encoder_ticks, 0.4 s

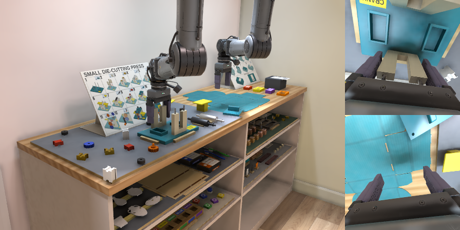R joints 1 0 42 90 -16 -91 -25, 349 -489 962, 0 0 -100, 0 100 0, 94. L joints -4 3 -35 88 1 -83 34, 336 45 911, 1 0 -100, 0 100 0, 92. Torso joints 773. Base. Camera -498 977 1307, 60 -74 -30, -77 -63 0
2055,2050,2521,3075,1864,1014,1758,94,2004,2081,1652,3046,2063,1108,2432,92,773,0,0,2048

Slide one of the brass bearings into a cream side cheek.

2055,2050,2521,3075,1864,1014,1758,94,1994,2093,1650,3183,2067,985,2431,92,773,0,0,2048
